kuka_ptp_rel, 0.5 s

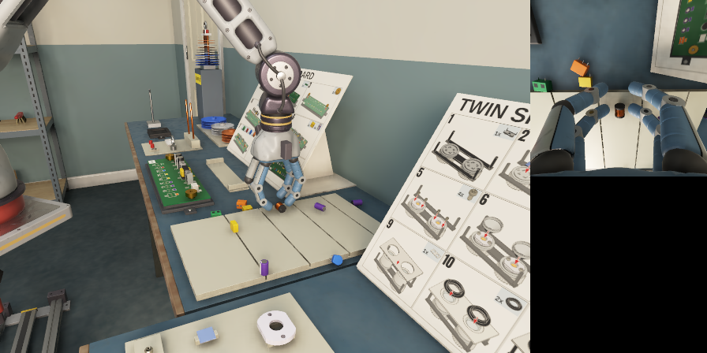R joints 61 38 103 3 39 -18, 578 -484 31, 3 2 -100, 71 -71 1, 28, tips 18 -22 146, 18 22 146, -18 22 146, -18 -22 146. Torso joints 361. Base. Camera -45 -692 339, 87 32 -37, 35 -94 0

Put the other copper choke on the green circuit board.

PTP_REL {A1 -0.02, A2 0.29, A3 0.09, A4 0.03, A5 -0.38, A6 -0.01}
GRIP(28.4)
SET_middle({middle_x 0.0, middle_y -9.8, middle_z 0.4})
SET_ring({ring_x 0.0, ring_y 8.3, ring_z -0.1})
